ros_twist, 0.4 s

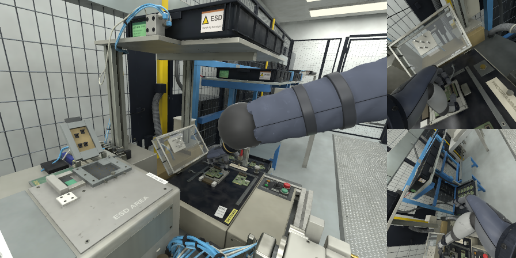R 496 1 1141, 58 80 -17, 72 -60 -36, 96, tips 15 -12 123, 21 106 124, 4 106 125, -13 107 122, -28 104 102. L 592 404 777, 11 -11 -99, -70 -71 0, 17, tips 17 -25 107, 17 -67 109, 6 -46 62, -10 -43 56, -22 -42 51. Camera -99 648 1179, 94 -17 -30, -16 -99 5

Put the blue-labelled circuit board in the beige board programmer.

right_twist: {linear: {x: 0.000, y: 0.000, z: 0.000}, angular: {x: 0.00, y: 0.00, z: 0.00}}
right_gripper: {position: 0.096}
right_thumb: {thumb_x: 0.000, thumb_y: 0.000, thumb_z: 0.000}
right_index: {index_x: 0.000, index_y: 0.000, index_z: 0.000}
right_middle: {middle_x: 0.000, middle_y: 0.000, middle_z: 0.000}
right_ring: {ring_x: 0.000, ring_y: 0.000, ring_z: 0.000}
right_little: {little_x: 0.000, little_y: 0.000, little_z: 0.000}
left_twist: {linear: {x: -0.001, y: 0.000, z: -0.007}, angular: {x: 0.00, y: -0.02, z: 0.02}}
left_gripper: {position: 0.001}
left_thumb: {thumb_x: 0.000, thumb_y: 0.000, thumb_z: 0.000}
left_index: {index_x: 0.000, index_y: 0.000, index_z: 0.000}
left_middle: {middle_x: 0.000, middle_y: 0.000, middle_z: 0.000}
left_ring: {ring_x: 0.000, ring_y: 0.000, ring_z: 0.000}
left_little: {little_x: 0.000, little_y: 0.000, little_z: 0.000}
